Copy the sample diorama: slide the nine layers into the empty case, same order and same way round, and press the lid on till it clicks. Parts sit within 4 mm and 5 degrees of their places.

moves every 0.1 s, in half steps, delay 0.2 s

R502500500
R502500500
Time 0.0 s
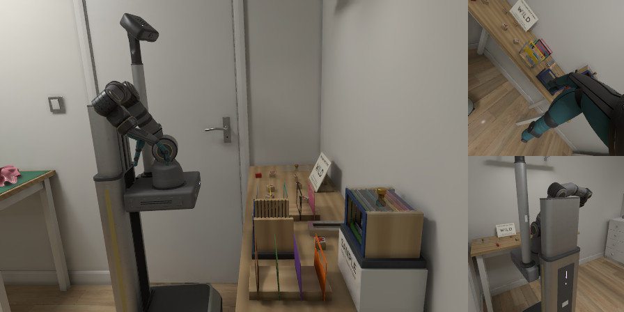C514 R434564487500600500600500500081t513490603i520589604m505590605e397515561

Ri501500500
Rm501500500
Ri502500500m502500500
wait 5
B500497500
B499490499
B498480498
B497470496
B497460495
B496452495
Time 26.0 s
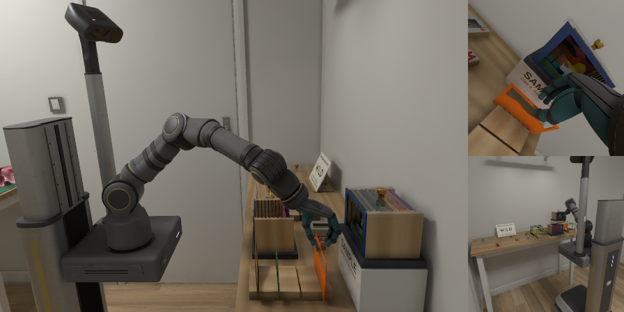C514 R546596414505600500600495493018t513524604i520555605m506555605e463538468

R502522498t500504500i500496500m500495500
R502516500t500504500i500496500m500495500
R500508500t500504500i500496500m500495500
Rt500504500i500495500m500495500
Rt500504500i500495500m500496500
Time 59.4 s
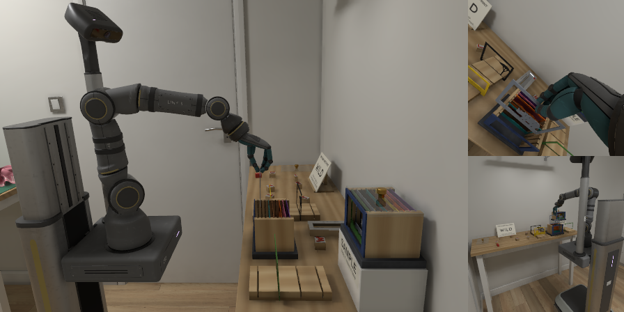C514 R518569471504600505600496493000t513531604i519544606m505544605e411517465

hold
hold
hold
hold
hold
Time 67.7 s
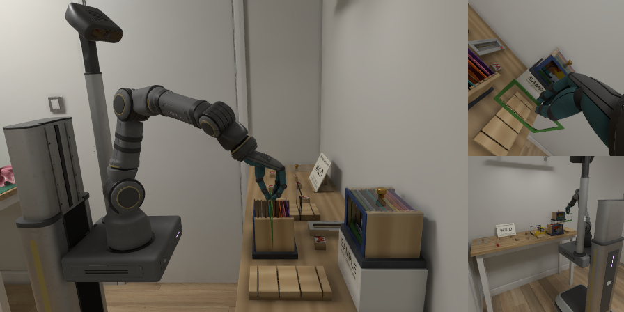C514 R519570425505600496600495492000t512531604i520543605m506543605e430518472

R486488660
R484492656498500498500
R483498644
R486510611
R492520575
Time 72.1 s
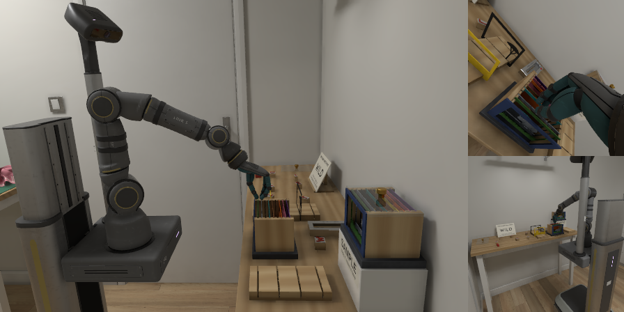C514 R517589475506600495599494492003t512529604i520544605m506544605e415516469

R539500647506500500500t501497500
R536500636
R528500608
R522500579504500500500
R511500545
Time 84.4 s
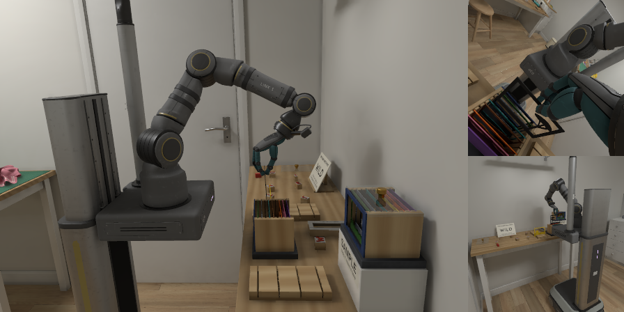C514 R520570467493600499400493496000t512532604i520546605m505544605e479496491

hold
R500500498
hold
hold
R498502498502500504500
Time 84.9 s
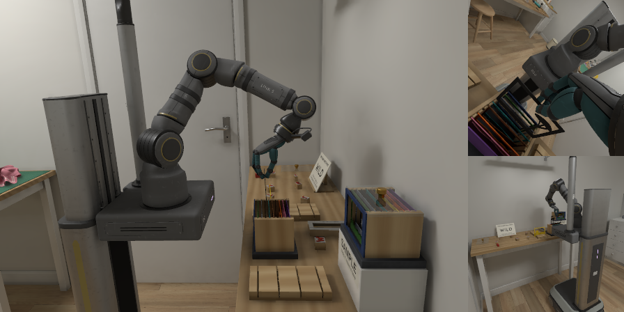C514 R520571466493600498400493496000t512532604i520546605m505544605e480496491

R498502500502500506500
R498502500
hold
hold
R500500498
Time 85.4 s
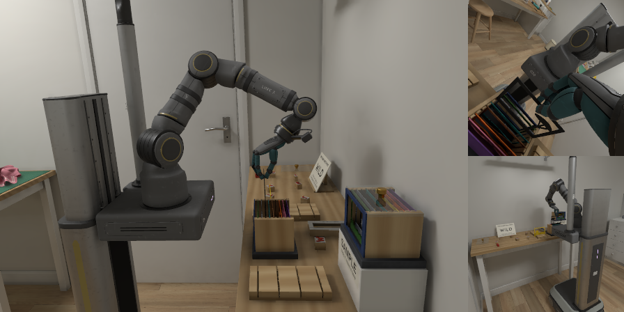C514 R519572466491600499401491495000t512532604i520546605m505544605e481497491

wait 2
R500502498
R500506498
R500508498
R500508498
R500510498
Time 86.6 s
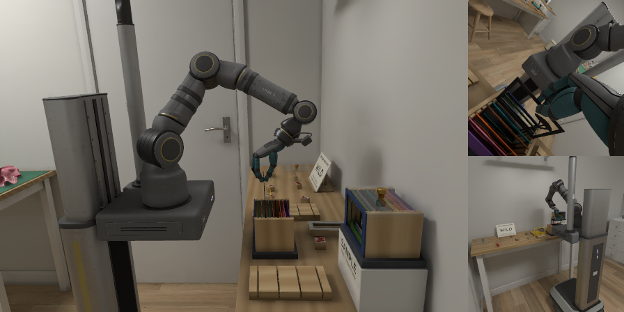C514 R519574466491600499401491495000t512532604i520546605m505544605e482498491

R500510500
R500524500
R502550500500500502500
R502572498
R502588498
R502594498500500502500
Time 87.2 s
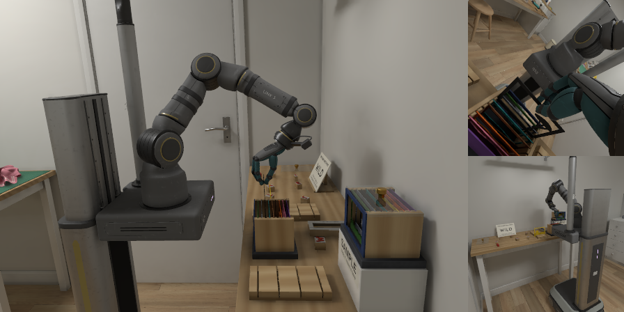C514 R519577466491600499401491495000t512532604i520546605m505544605e483499492

R502580498
R502560498
R500536498
hold
hold
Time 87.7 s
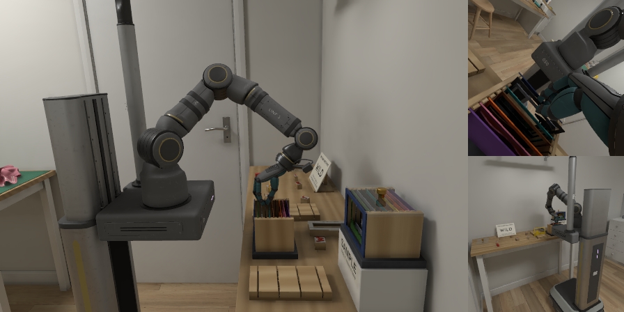C514 R519593466489599499401489496000t512532604i520546605m505544605e490506495

hold
hold
hold
R502482500t501501500m500501500
R502468504500492500500t500497500i500504500m500505500
R505460520502464500500t500494500i500508500m500509500
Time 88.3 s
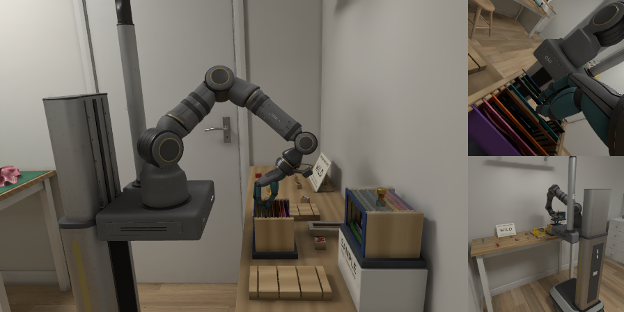C514 R519595466489599499401489495000t512532604i520546605m505544605e491507495

R507464538502432500500t500493500i500508500m500510500
R510476555502404500500
R513488565500386500500
R513496569500376498500
R516500573502372498500t500499500
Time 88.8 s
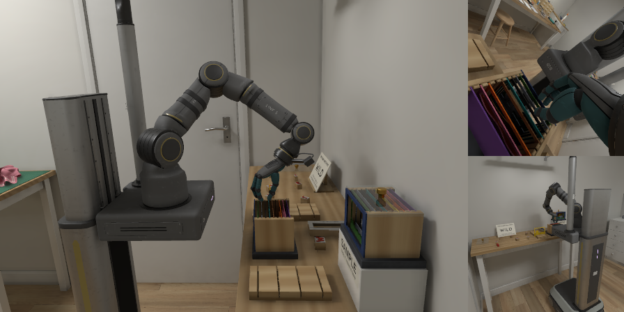C514 R520590471490599497405490469015t512526604i520553605m505553605e485504497

R516500573502372498500
R514500573502372500500
R513500571502372500500
R513500571502372500500
R513502571504372500500
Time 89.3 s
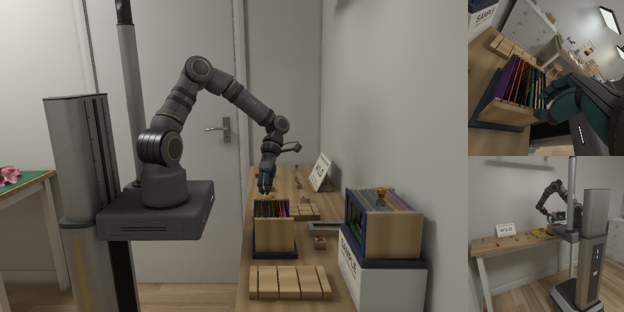C514 R523589484496600492458491410018t513524604i520554605m505555605e471498502

R516502573504372500500
R516502573502372500500
R514502573502372502500
R513502571502372502500
R513502569502374502500e473474456
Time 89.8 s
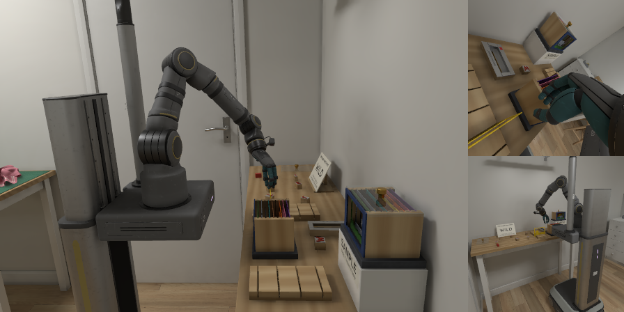C514 R526589497502600493540492409018t513524604i520554605m505555605e460492498

R513508567504376502500e481482467
R513516563504386502500
R508530548502412502500
R504538530502442502500
R501532512
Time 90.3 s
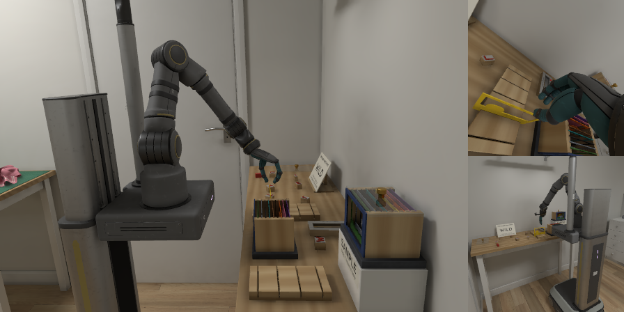C514 R529591511506600497594494467018t513524604i520554605m505555605e455487491

R502520504
hold
hold
hold
R502498498500500500500
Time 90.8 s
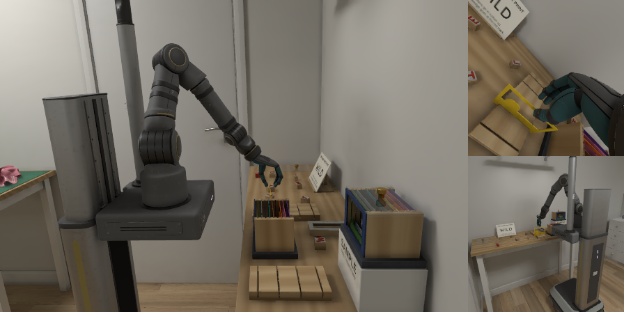C514 R530596515505600500600495492018t513524604i520554605m505555605e455490496

hold
hold
hold
R498510496t500502500i500498500m500497500
R496520496500502500500t500504500i500496500m500495500
R496526496m500495500
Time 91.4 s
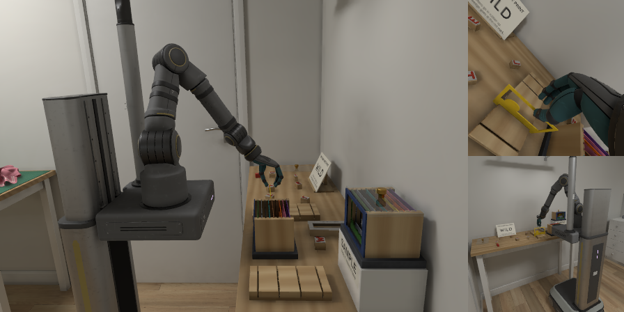C514 R530596515505600499600495492018t513524604i520554605m505555605e455490496

R496524498t500504500i500496500m500495500
Rt500504500i500496500m500495500
Ri500496500m500495500
Rt500504500i500495500m500495499
Rt500504500i500495500m500495499
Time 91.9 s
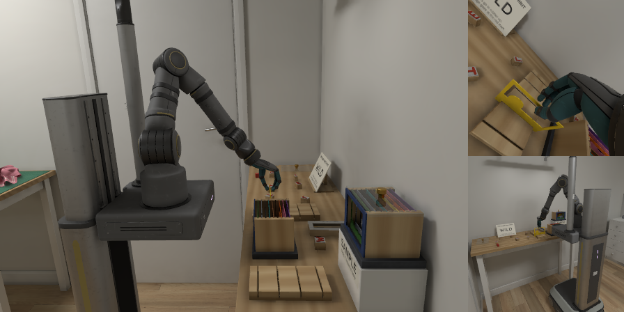C514 R529600515505600499599495491007t513529604i520549605m505548606e454492502

R502500498t500504500i500495500m500497500
R502498498t500500499i499500500m501500500
R502488498t500500499m500500499
R502476498
R502454498t500501500
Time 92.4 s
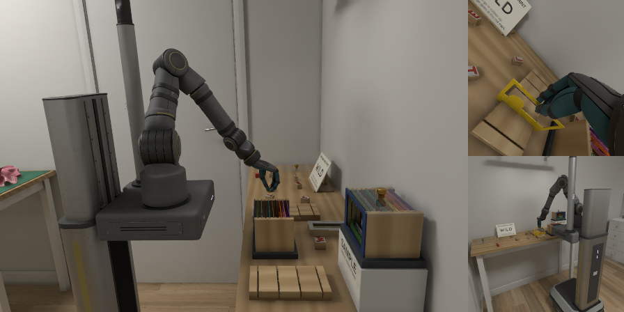C514 R529600515505600499599495491000t513532605i520544606m505544606e454493502

R500438498i501500500m500499500
R500428496
R500432496
R500446496
R500464498
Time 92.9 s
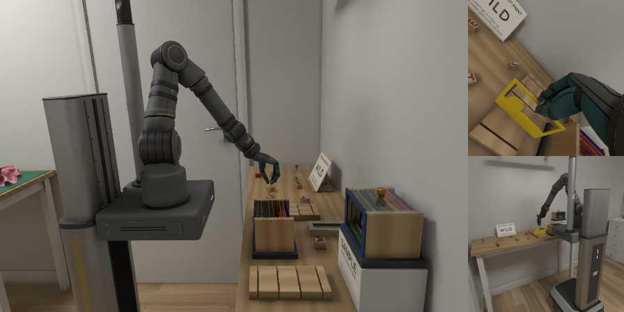C514 R529592515506600500599494491000t513531604i520545605m505544605e455487491

hold
hold
R502496500
hold
hold
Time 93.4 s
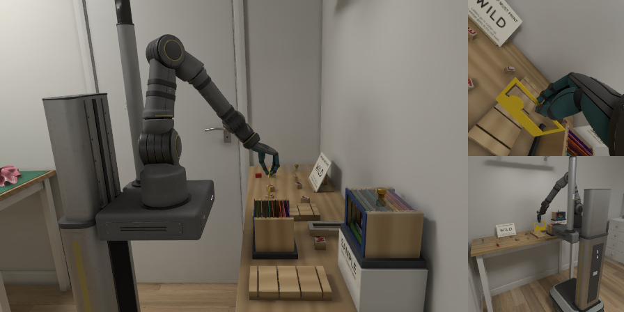C514 R529585515505600499599495491000t513531604i520545605m505544605e454484482

hold
R502484498500512500500
R502466498500526500500
R504436498500554500500
R502414496500580500500
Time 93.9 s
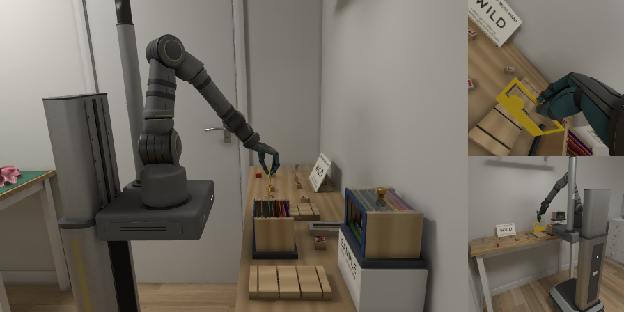C514 R529584515505600499599495490000t513531604i520545605m505544605e454484482

R499418490500602500500
R497438484500614502500
R496462478500622502500
R498480474500626500500e519538597
R498490472500626500500e527546598
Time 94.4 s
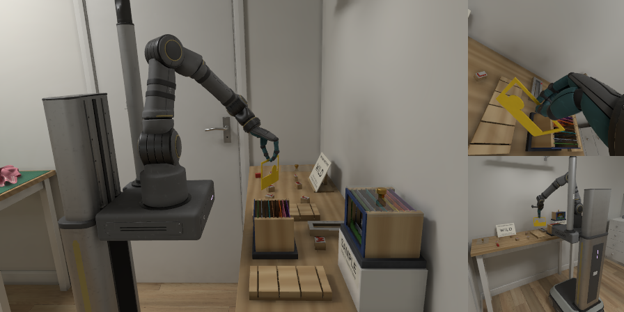C514 R530571514505600497583494444000t513531604i520545605m505544605e454485483

R500496472500626498500
R502498470500626498500
R502500470500626498500
R502500468500626500500
R502500468500626500500
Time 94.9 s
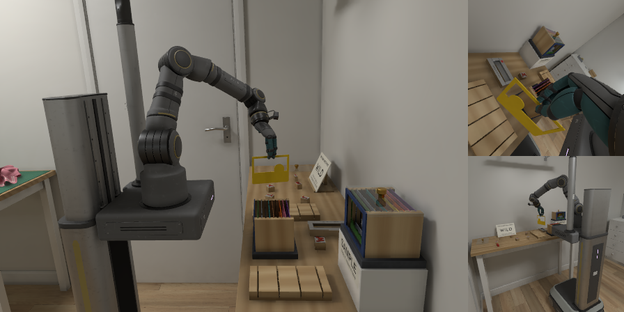C514 R529569509502600495515495401000t513531604i520545605m505544605e459492500

R504500468500626500500
R504500468500626500500
R503500466500624500500
R503500462500624502500
R500500450500624502500
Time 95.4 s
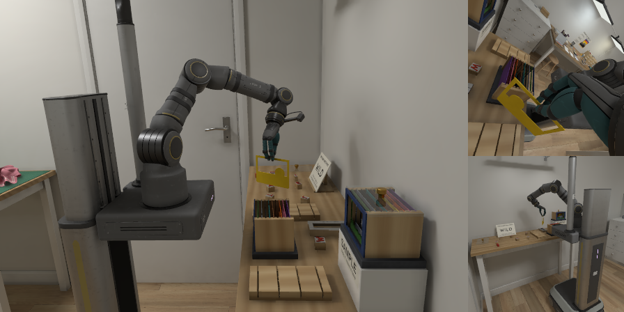C514 R529569503499600495437495423000t513531604i520545605m505544605e472502506

R499498432500618502500e542508471
R496498398500588500500e528496468
R494498366500552500500e519490464
R490498346
R488500346
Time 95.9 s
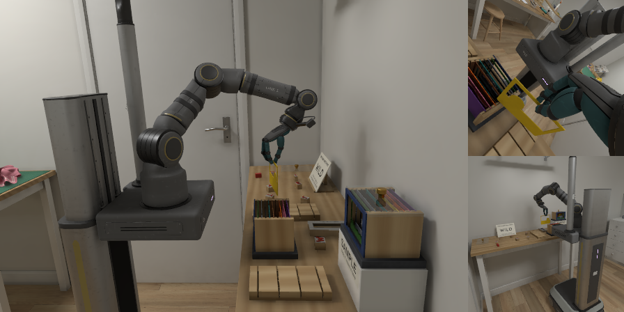C514 R529569493495600497401494490000t513531604i520545605m505544605e482505502

R489510378
R492520418
R497520456
hold
hold
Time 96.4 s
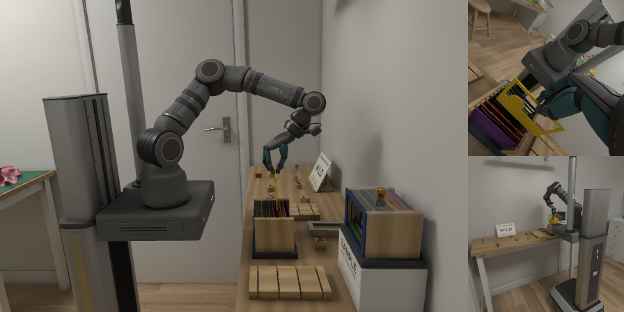C514 R528570468495600498400495500000t513531604i520545605m505544605e485503495

hold
hold
R500500498
hold
R498502500498500500500
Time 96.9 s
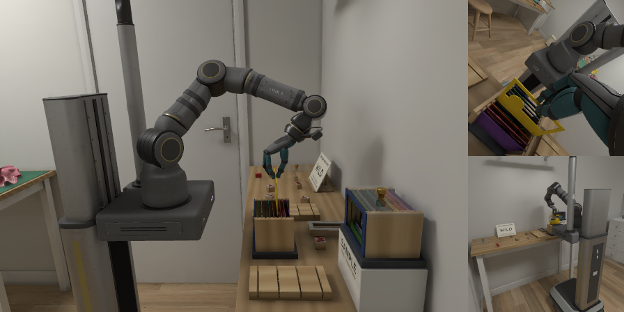C514 R527572466495600498400495500000t513531604i520545605m505544605e486503495

R498504500496500500500
R498506500
R500508500
R500510498
R500510498
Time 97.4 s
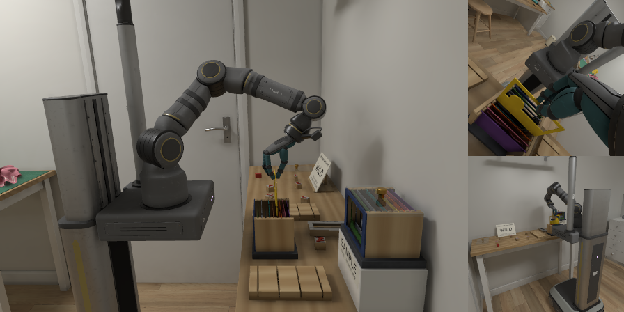C514 R527572466494600496400494500000t513531604i520545605m505544605e486503495

R500508498
hold
hold
hold
hold
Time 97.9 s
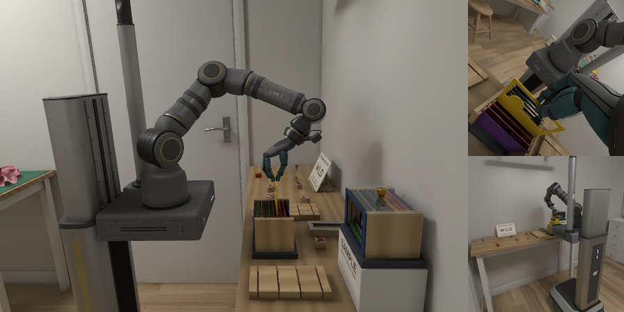C514 R527574466494600496400494500000t513531604i520545605m505544605e486504496

R500510498
R502524498
R502550498
R502572498502500502500
R502590498
R502594498
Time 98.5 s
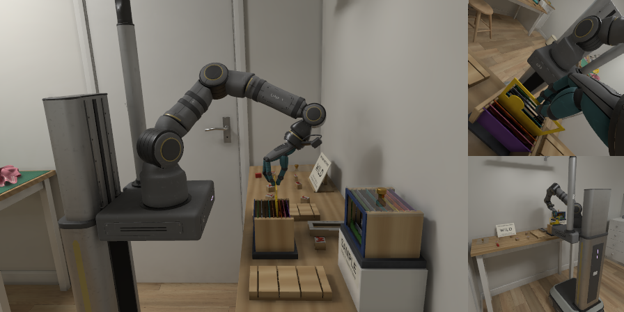C514 R527578466494600496400494500000t513531604i520545605m505544605e487505496

R502580498500500502500
R500560498
R500536498
hold
hold
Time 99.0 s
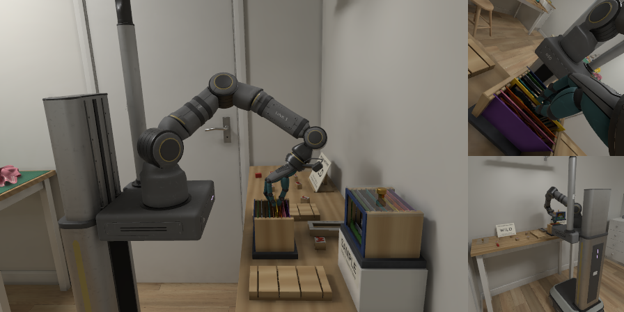C514 R527594466493600496400493500000t513531604i520545605m505544605e493513498

hold
R500500498
hold
R500498498
R500484498t500499500i500502500m500502500
R500470498t500495500i500506500m500507500
R500456498t500493500i500509500m500510500
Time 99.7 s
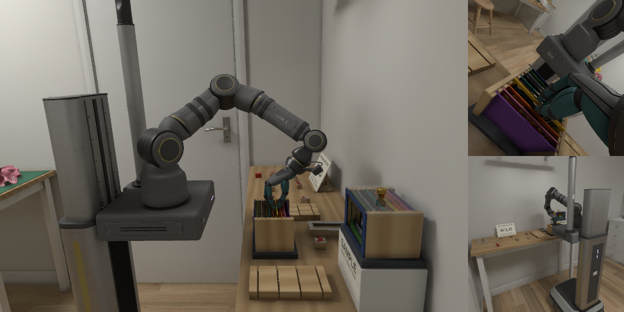C514 R527595466493600496400493500000t513531604i520545605m505544605e494514498

R500454498m500509500
R500464498
hold
hold
hold
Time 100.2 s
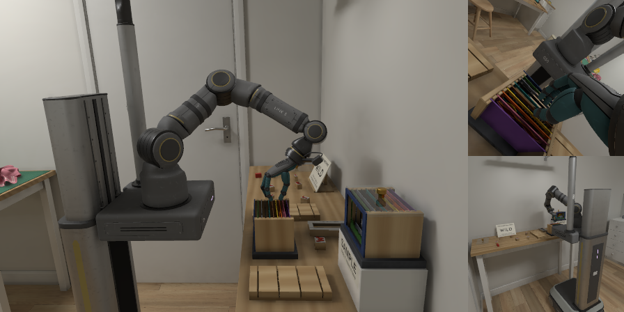C514 R527588466493600496400493500017t513525604i520554605m505554605e492510497

hold
hold
B500502500
B500508500
B500518500
B500528500
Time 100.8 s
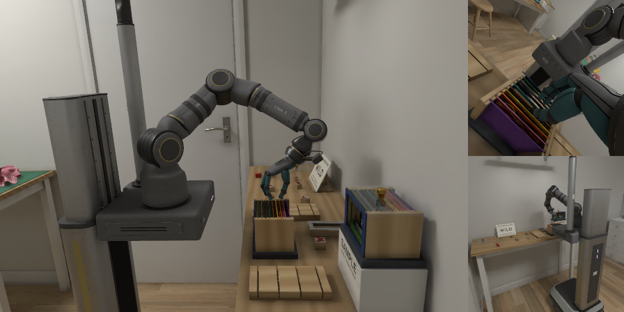C514 R527587466493600496400493500018t513524604i520554605m505555605e491510497

B500537500
B500545499
B500553499
B500559500
B500565500
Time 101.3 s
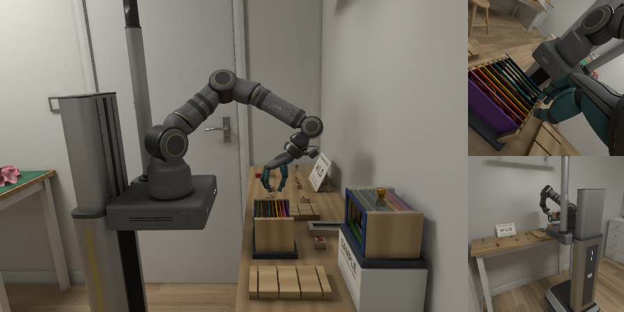C514 R529588483493600496400493500018t513524604i520554605m505555605e493510512

B500569500
B500571499
B500572499
B500573499
B500572500
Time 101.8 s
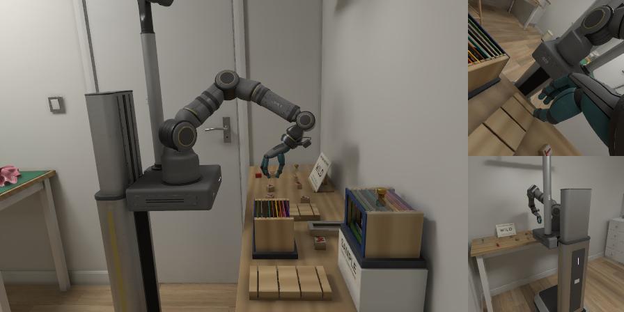C514 R532588518493600496400493500018t513524604i520554605m505555605e496510546

B500568500
B500564500
B500559499
B500552499
B500545500
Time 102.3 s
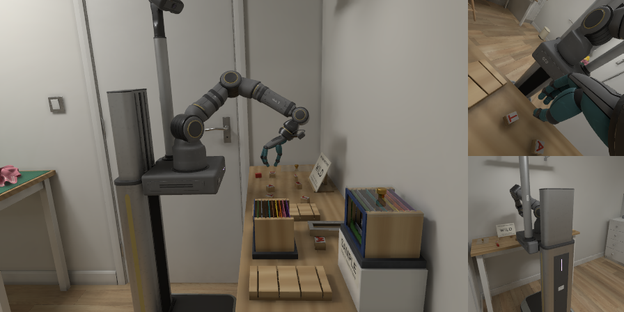C514 R535588553493600496400493500018t513524604i520554605m505555605e499510582

B500536500
B500527500
B500518500
hold
hold
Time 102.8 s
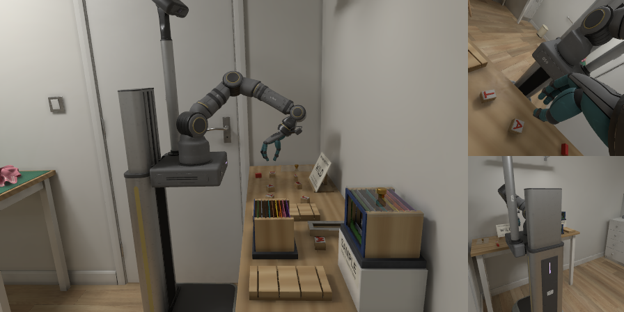C514 R537588573493600496400493500018t513524604i520554605m505555605e501510603

hold
hold
hold
hold
hold
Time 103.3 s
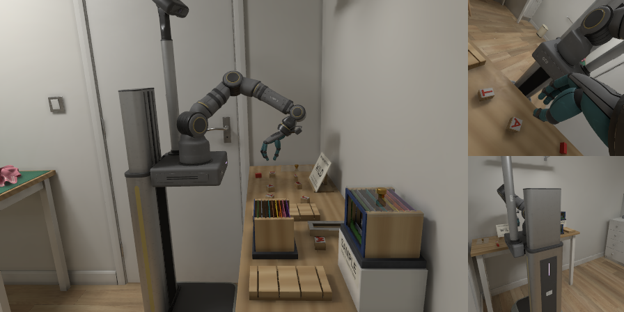C514 R537588574493600496400493500018t513524604i520554605m505555605e501510605

R505500508500488500500
R509502519500472500500
R517506543502444500500
R525510562502418500500
R532514580504394500500
R537514589504382500500
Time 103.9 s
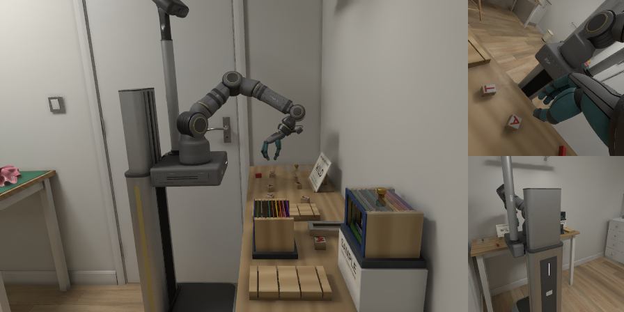C514 R538588576493600495401493489018t513524604i520554605m505555605e500510607

R539514595504374500500
R539514597504372498500
R539514597504370498500
R539516597504370498500
R539516597504370500500
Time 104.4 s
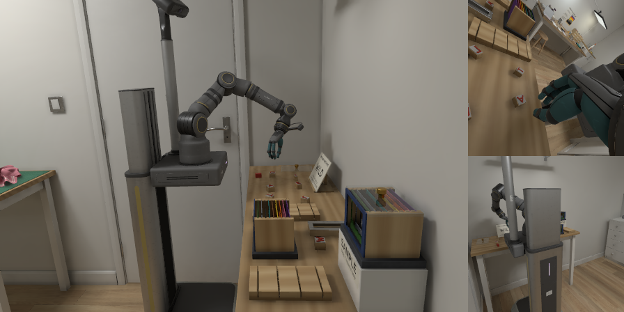C514 R545591592497600494435494424018t513524604i520554605m505555605e491510616

R541516597504370500500
R540514599502370502500
R541514597502370502500
R539516597502370502500
R541516597502370502500
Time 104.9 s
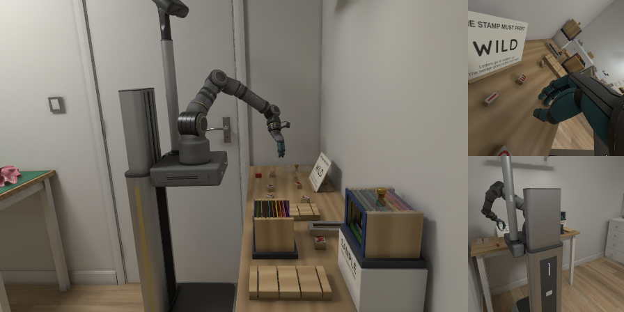C514 R553594611501600497514496401018t513524604i520554605m505555605e481507620

R539516597502370502500
R541516597502370502500
R550522601502372504500
R560530604502376504500
R580544598502402502500
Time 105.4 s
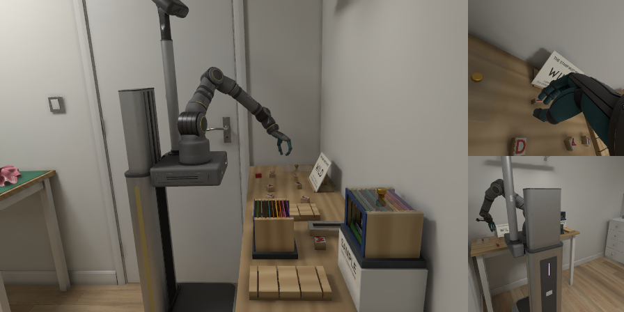C514 R560597630501600498584498446018t513524604i520554605m505555605e478504619

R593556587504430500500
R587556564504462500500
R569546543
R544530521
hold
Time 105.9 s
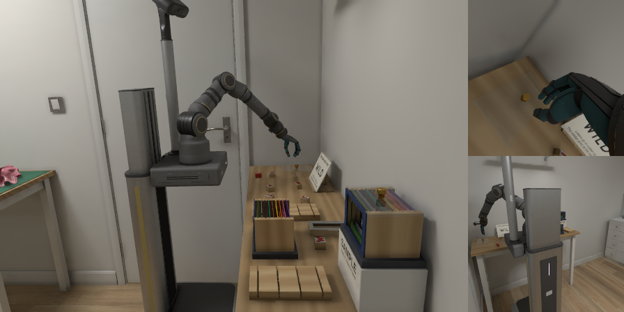C514 R574605649500600498600500505018t513524604i520554605m505555605e492511616

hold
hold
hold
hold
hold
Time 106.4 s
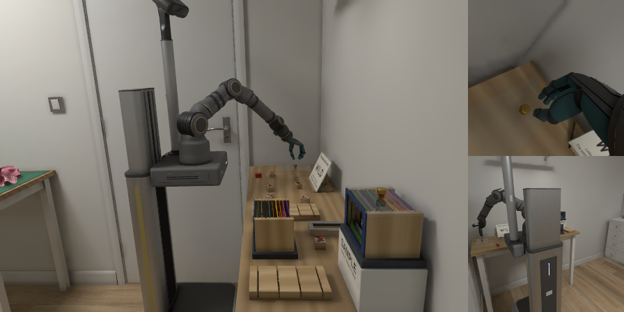C514 R579609652500600499600500508018t513524604i520554605m505555605e497517616

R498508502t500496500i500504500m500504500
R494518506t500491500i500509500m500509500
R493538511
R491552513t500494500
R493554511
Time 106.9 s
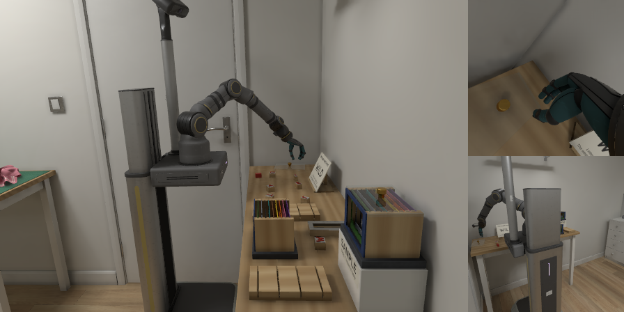C514 R579610652500600500600500507024t513521604i520558605m505558605e497517617

R494546506
hold
R500514498
R500506498
hold
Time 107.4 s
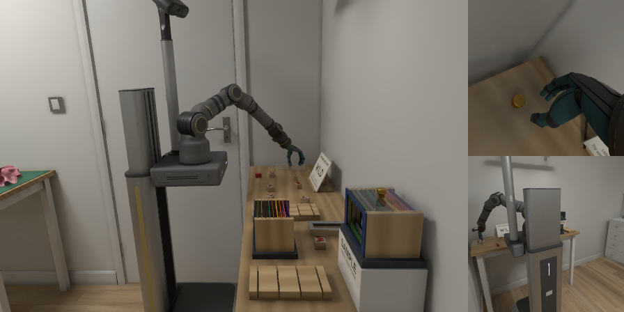C514 R578619654500600500600500507035t513515604i520563605m505563605e498523620

hold
hold
Rt500503500i500497500m500497500
Rt500506500i500495500m500495500
Ri500495500
Rt500505500i500495500m500495500
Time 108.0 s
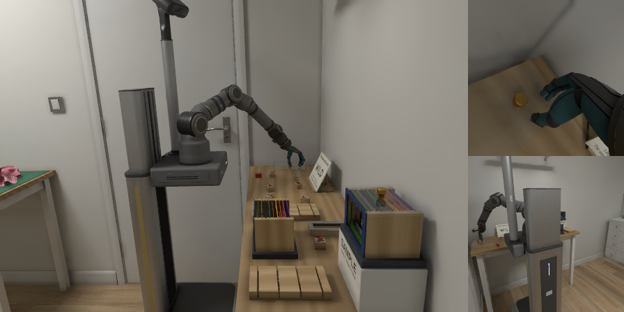C514 R578620654500600500600500507033t513516604i520562605m505562605e498524621

Rt500504500i500495500m500495500
Rt500504500i500495500m500495500
Rt500504500i500494500m500495500
Rt500504500i500494500m500495500
Rt500504500i500494500m500495500
